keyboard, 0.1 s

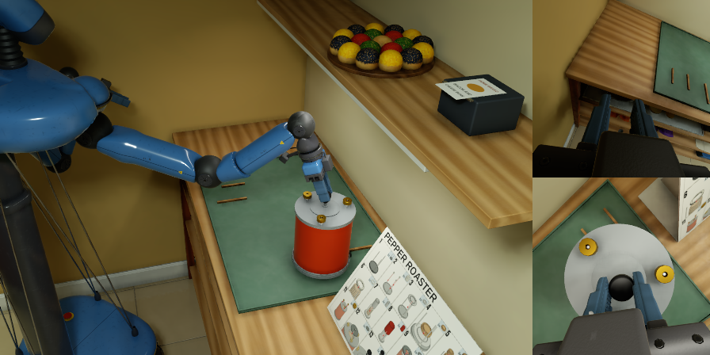R 179 885 1265, 35 93 -10, -26 0 -97, 30. L -533 902 1897, 80 55 25, 38 -13 -91, 28. Base. Camera 1156, 1 55 84, 100 -1 0

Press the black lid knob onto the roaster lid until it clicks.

R> d1 w1 x15
